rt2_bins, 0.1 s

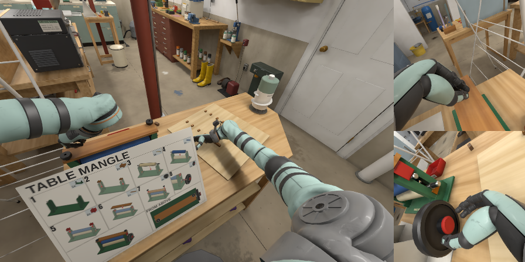R 518 -281 55, -31 94 -16, 85 19 -50, 47, tips 13 10 104, 18 69 106, 3 69 105. L 603 79 206, 46 0 -89, 1 -100 0, 0, tips 12 -36 104, 18 -42 105, 3 -42 105. Base. Head -31 37. Camera 141 -47 599, 59 -41 -70, -52 -85 7

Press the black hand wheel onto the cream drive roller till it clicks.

0 127 132 128 128 128 128 106 128 128 128 128 128 128 128 128 128 128 128 128 128 128 128 255 128 128 128 128 128 128 128 128 128 128 128 128 128 128
